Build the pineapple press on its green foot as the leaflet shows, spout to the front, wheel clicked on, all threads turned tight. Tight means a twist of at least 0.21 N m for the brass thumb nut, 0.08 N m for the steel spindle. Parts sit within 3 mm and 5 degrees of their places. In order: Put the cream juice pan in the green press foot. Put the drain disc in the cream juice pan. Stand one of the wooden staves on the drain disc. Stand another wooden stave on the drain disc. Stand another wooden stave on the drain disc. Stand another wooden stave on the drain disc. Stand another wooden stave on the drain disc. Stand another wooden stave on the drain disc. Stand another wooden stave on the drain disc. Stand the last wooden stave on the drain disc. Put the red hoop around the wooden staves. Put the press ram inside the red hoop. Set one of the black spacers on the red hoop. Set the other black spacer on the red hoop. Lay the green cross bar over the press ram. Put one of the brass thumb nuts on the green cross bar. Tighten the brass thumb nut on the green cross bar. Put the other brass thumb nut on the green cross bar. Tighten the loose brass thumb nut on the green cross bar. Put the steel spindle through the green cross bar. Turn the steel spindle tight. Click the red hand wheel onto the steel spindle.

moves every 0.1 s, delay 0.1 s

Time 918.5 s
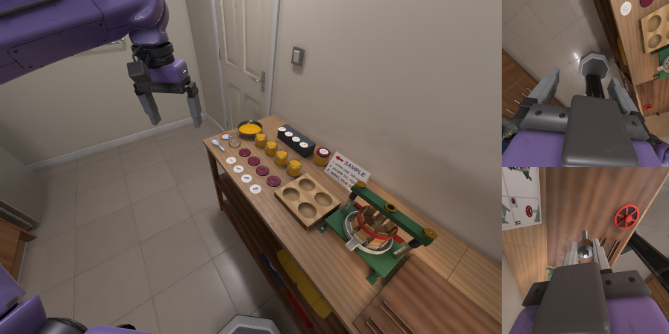C545 R661619236500600499463500407027e595517266 L455557351500600500599500489094e407520285

R480482550500442501500e466482500
R479482550500442501500e467483496
R479482550500442500500e469485494
R479482550500442500500e471486491
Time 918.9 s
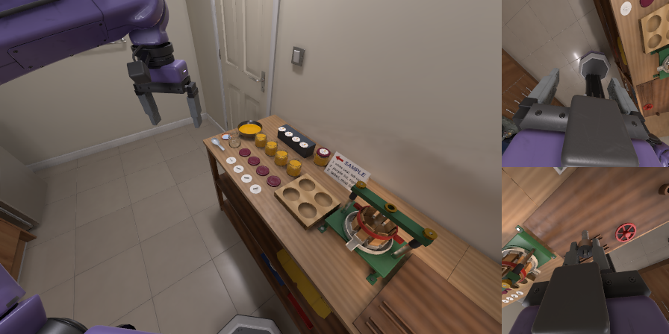C545 R655614252500600499524499403027e586513266 L455557351500600500599500489094e407520285

R479481549501442500500e472490496
R478481549501442501500e474493499
R478482549500442501500e474497504
R476482550500442501500e475498503
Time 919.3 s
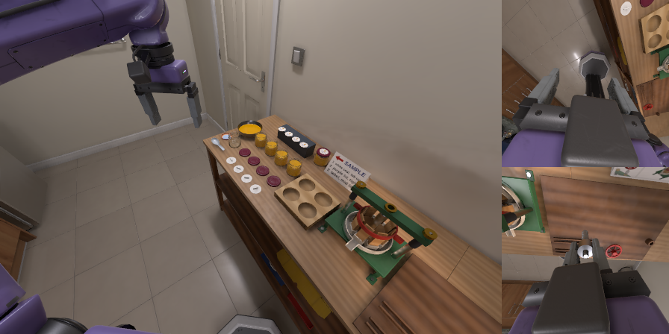C545 R647607271500600499586499449027e573509265 L455557351500600500599500489094e407520285

R475482551500443500500e477497501
R473481549501446500500e477498502
R473482546501449500500e480498500
R471484546500449501500e485498497
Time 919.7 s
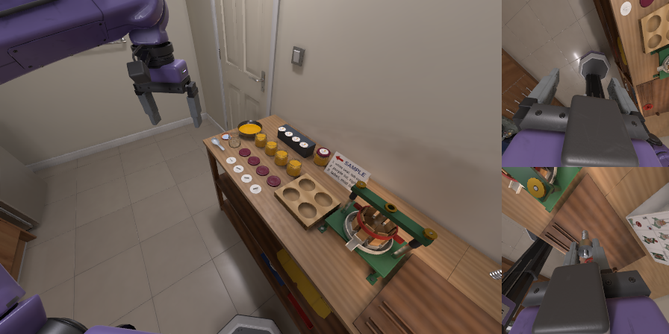C545 R639601286501600499600499507027e567508265 L455557351500600500599500489094e407520284

R469486547500447501500e491497493
R469488548500444501500e496496491
R469490545500443501500e501496492
R470493544501443501500e505497493
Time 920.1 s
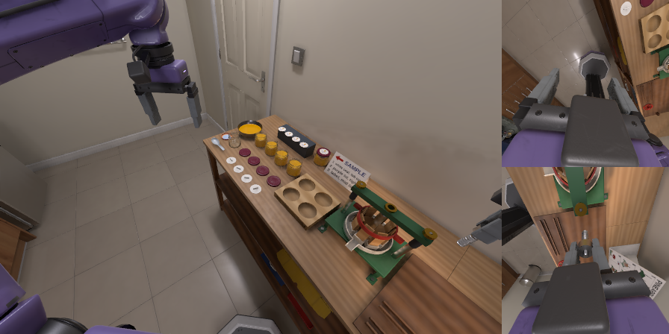C545 R627596305501600499570500572027e562507263 L455557351500600500599500489094e407520284

R471494543501443501500e508498496
R471495543501442500500e511500498
R471496543501443500500e513501501
R473501540501448500500e513504506
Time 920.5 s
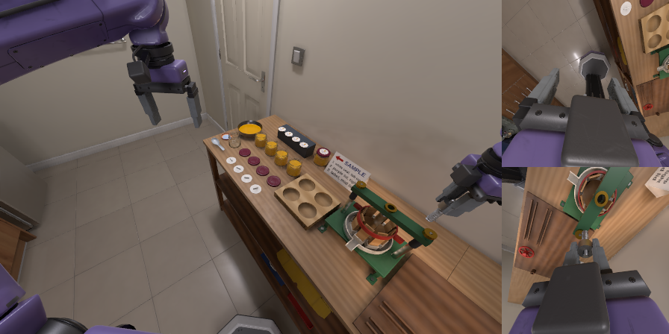C545 R618594318500600499516500599027e564507262 L455557351500600500599500489094e407520285

R476507535500457501500
R483513525500473501500
R490516515
R496512506501497500500
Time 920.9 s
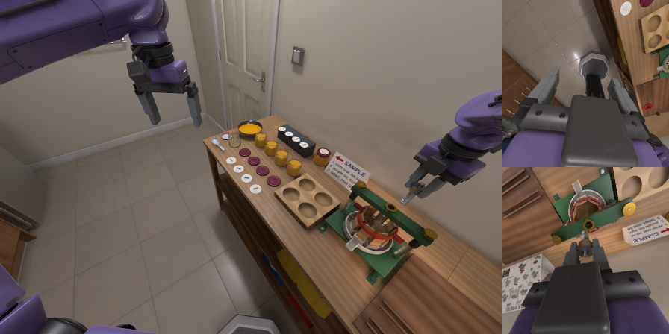C545 R610596331500600499462501592027e569508265 L455557351500600500599500489094e407520284

hold
hold
hold
R500499499
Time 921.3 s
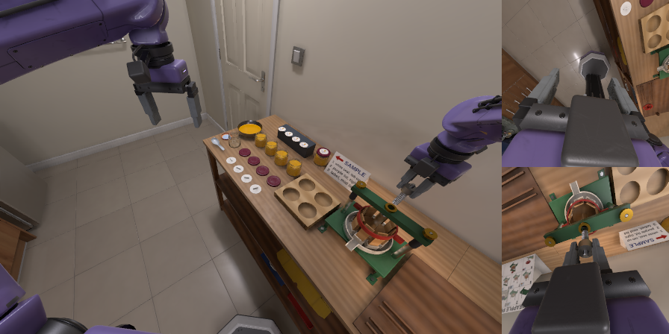C545 R608599332500600500459500591027e569509267 L455557351500600500599500489094e407520284

hold
hold
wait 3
R499500500500494500500
R499501499500485500500
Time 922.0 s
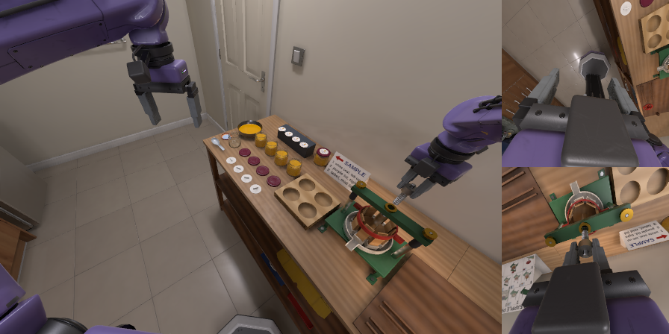C545 R609599332500600500460500591027e569509267 L455557351500600500599500489094e407520285

R498502499500476500500
R499504499500472500500
R499505499500470500500e512500496
R500506499500470500500
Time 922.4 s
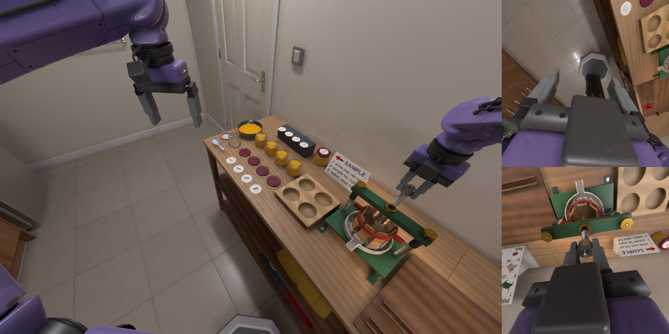C545 R608600332500600500439500580027e572509265 L455557351500600500599500489094e407520284

R500506499500475500500
R500506500
R500506500500494500500
R499506500
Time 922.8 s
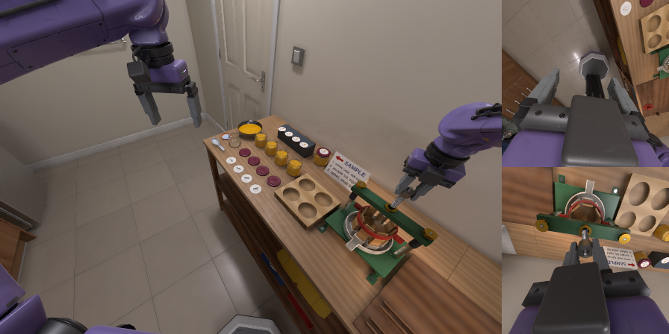C545 R608603332500600500418500557027e577509264 L455557351500600500599500489094e407520284

R499506500
R500506500
R500506500
R500506499
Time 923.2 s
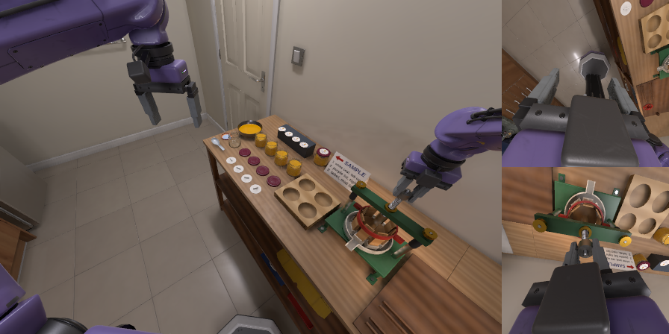C545 R608605332500600500418500557027e577510265 L455557351500600500599500489094e407520284

R500506499
R500505499
R500504500
hold
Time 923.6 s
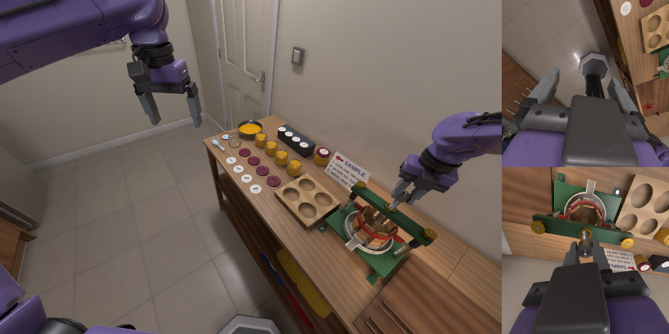C545 R608607332500600500418500557027e578510266 L455557351500600500599500489094e407520284

hold
R500501500
hold
hold
R500501500500525500506
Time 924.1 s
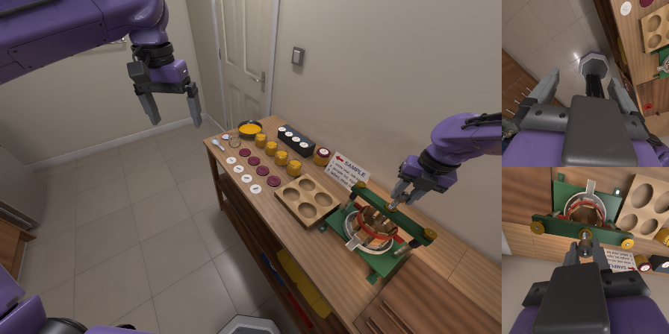C545 R608607332500600500418500557027e578511266 L455557351500600500599500489094e407520285

R500501499500550500500e476501512
R500502499500569500500
R500502499500574500500e466505518
R500502499500575500500
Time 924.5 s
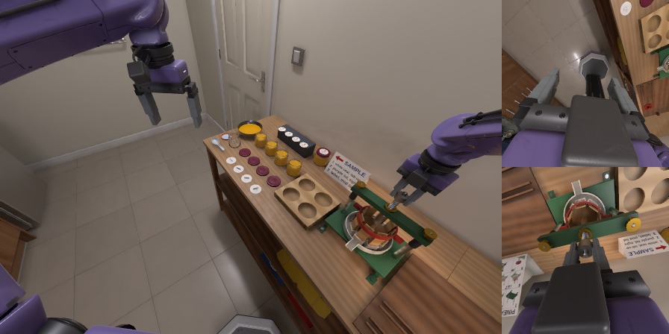C545 R608608332500600500461500592028e572511269 L455557351500600500599500489094e407520284

R500502499500575500500
R500502499500575500500e471511516
R500502499499575500500
R500502499499575500500
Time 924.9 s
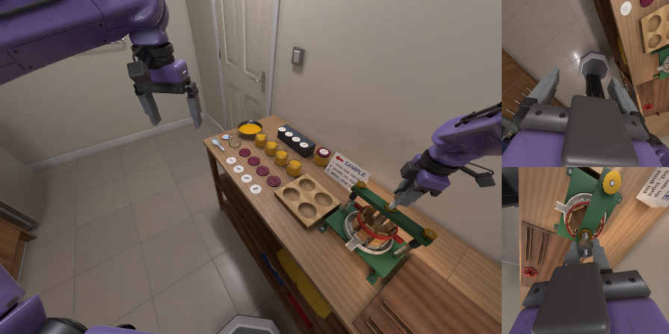C545 R608608332499600501548499588028e562513274 L455557351500600500599500489094e407520285

R500501499499575500500
R500501499499575500500e487507508
R500501499499575500500e494504505
R500501500499575500500e499501502
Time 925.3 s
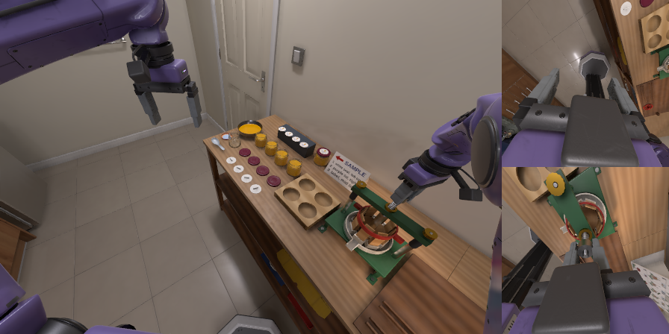C545 R608608332500600501599500517028e555516278 L455557351500600500599500489094e407520284

R500501500499575500500e500501501
R500501500500574501500e500501502
R500501500500574501500e500500501
R500501500500574501500e501500501
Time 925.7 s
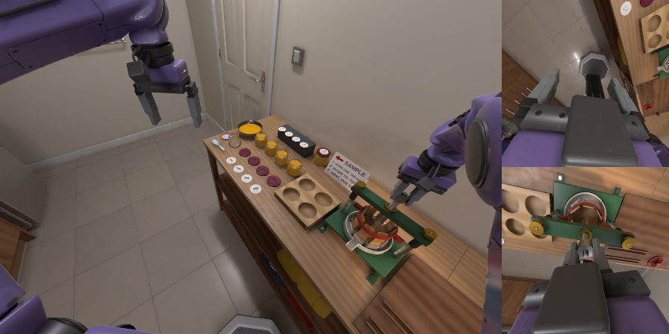C545 R608608332500600500575500434028e554517278 L455557351500600500599500489094e407520285

R500501500500575501500e502500499
R500501500500575501500e502500499
R500501500500575500500e503499499
R500501500500574500500e502499500
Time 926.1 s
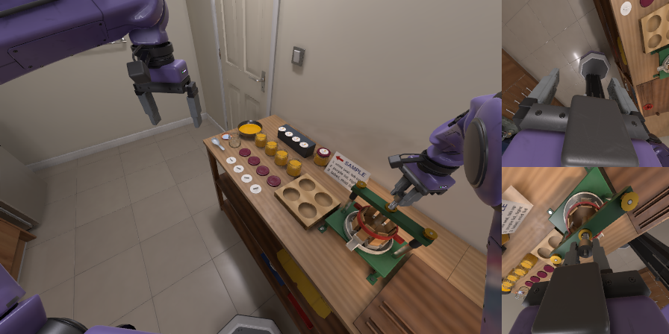C545 R608608332500600500494500400028e554517278 L455557351500600500599500489094e407520284

R500501500500574500500e500500501
R500501500500574500500e500501501
R500501500500567500500
R500501500501525500500
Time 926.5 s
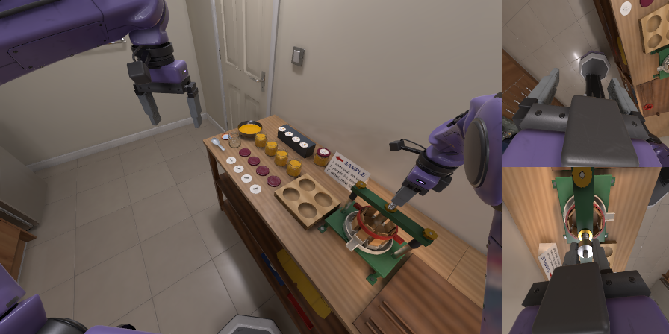C545 R608609332500600500413500450028e554517279 L455557351500600500599500489094e407520285

R500501499500477500510
R500501499500441500509
R500501500500428500500
R500500500501426500500
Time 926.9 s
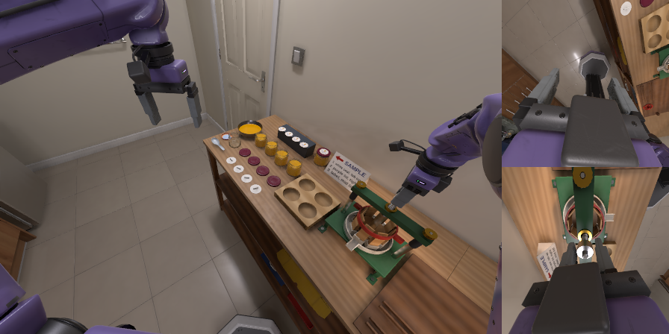C545 R608609332500600500444500417037e559515276 L455557351500600500599500489094e407520285

R500500500500426500500
R500499499500426500500
R500499500500425500500
R500499500500425500500
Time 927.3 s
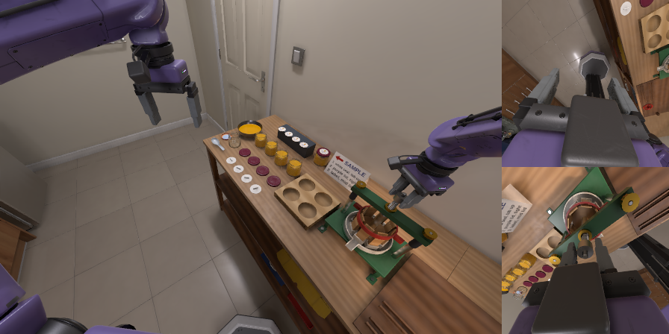C545 R608609332500600500518500402037e566512272 L455557351500600500599500489094e407520285

R501500500500426500500
R501500500500426500500
R501500500500426500500
R500500500500426500500
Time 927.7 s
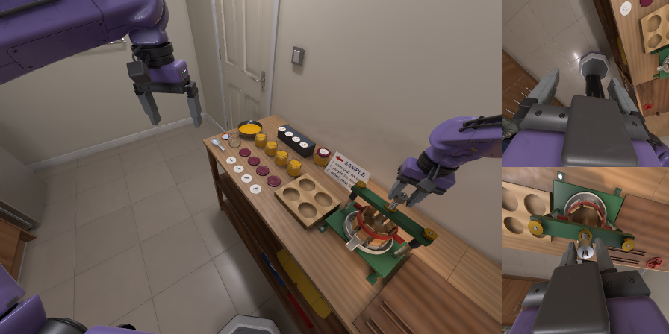C545 R608609332500600500589500454037e577511266 L455557351500600500599500489094e407520285

R500500500500426500500
R500500500500426500500
R500500500500426500500
R500500500501426500500
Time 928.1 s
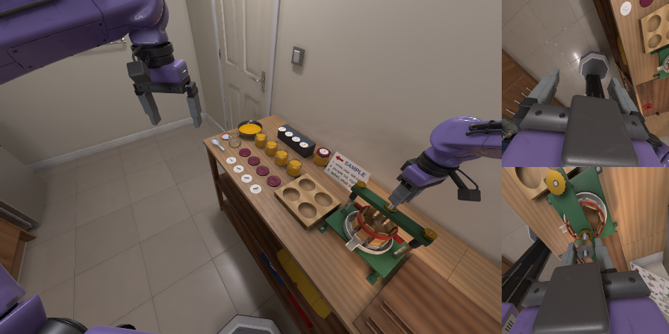C545 R608609332500600500591500541037e590513261 L455557351500600500599500489094e407520285

R500500500501426500500
R500500500500426499500
R500500500500426499500
R500500500500426499500
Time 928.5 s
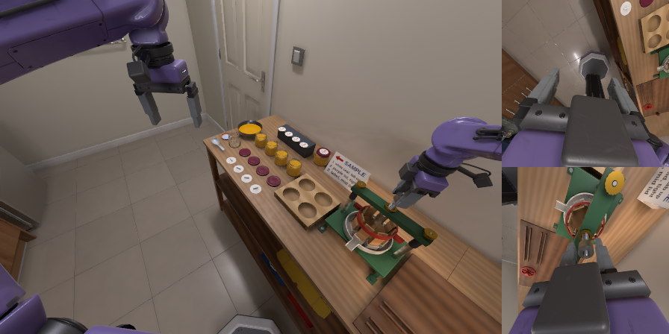C545 R608609332500600500514500599037e606520255 L455557351500600500599500489094e407520285

R500500500500426500500e534529490
R500500500500426500500
R500500500500431500500
R500500500500451500500
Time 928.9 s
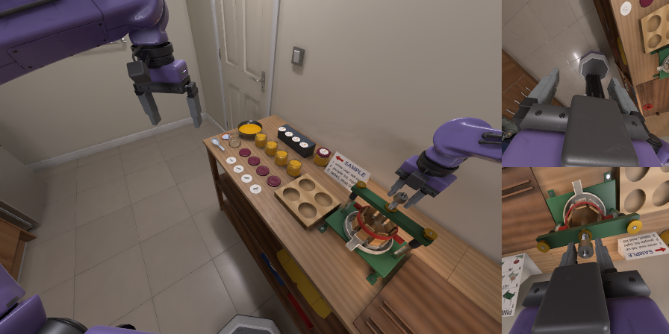C545 R608609332500600500440500580037e615528252 L455557351500600500599500489094e407520285

hold
hold
hold
hold
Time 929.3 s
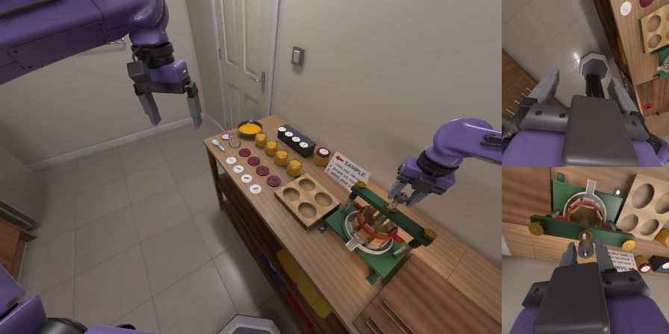C545 R608609332500600500418500557037e619532251 L455557351500600500599500489094e407520285

R500500499500525500488
R500501499500550500500
R500501500500569500500e476474506
R500501500500574500500
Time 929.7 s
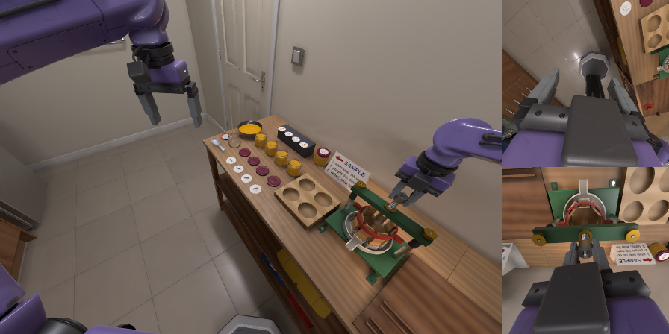C545 R608609332500600500442500581028e616529252 L455557351500600500599500489094e407520285

R500501500500574500496
R500501500500574500500
R500500500499574500500
R500500500499574500500
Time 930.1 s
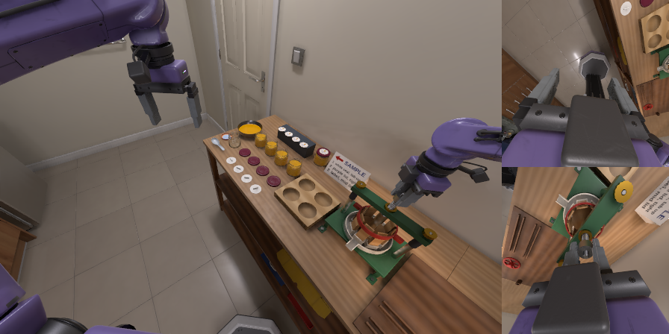C545 R608609332500600501527499596027e606520255 L455557351500600500599500489094e407520285

R500500500499574500500e464483515
R500500500499574500500
R500500499500574500500
R500500499500574500500
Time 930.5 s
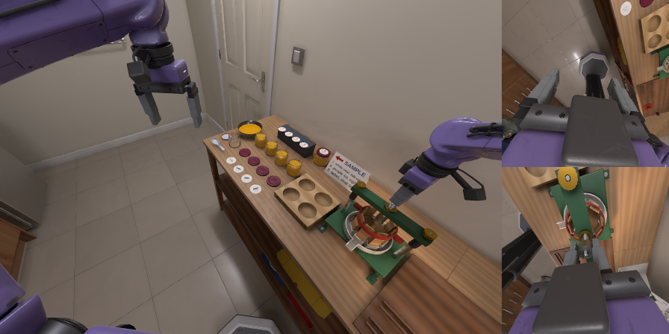C545 R608610332499600501596500528027e590513261 L455557351500600500599500489094e407520285

R500500500499574500500
R500500500499574500500
R500500500499574500500
R500500500500574500500
